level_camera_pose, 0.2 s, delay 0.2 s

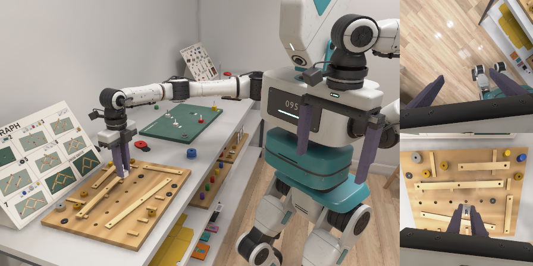R -268 559 886, 0 100 0, 50 0 87, 21. L 265 335 555, 0 100 0, -57 0 82, 128. Base. Camera 1442, -1 43 90, 100 2 0
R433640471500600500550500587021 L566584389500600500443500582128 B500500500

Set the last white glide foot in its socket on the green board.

R438636490500600500549500587000
